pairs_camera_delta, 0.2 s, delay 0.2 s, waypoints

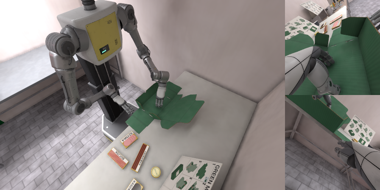R -155 124 1186, 24 74 63, 70 31 -64, 39, tips 31 105 101, 29 155 104, 5 166 110, -19 157 105. L 139 59 1119, 4 65 76, 21 -75 63, 70, tips 11 -6 133, 25 -92 135, 6 -92 135, -11 -94 131. Base. Camera 1723, -5 -64 -77

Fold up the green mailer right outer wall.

R: position x=+33 y=+24 z=-17 rotation rx=+0.0 ry=+0.0 rz=+0.0 grip=+1 thumb thumb_x=+0 thumb_y=+0 thumb_z=+0 index index_x=+1 index_y=-1 index_z=+1 middle middle_x=+0 middle_y=+0 middle_z=-1 ring ring_x=+0 ring_y=-1 ring_z=+1 | L: position x=+1 y=+7 z=+12 rotation rx=+0.6 ry=-0.1 rz=-0.1 grip=-2 thumb thumb_x=+1 thumb_y=-3 thumb_z=+1 index index_x=+0 index_y=-2 index_z=+0 middle middle_x=+0 middle_y=+0 middle_z=+1 ring ring_x=+0 ring_y=+0 ring_z=+0 | base forward=+0 left=+0 turn_left=+0.0
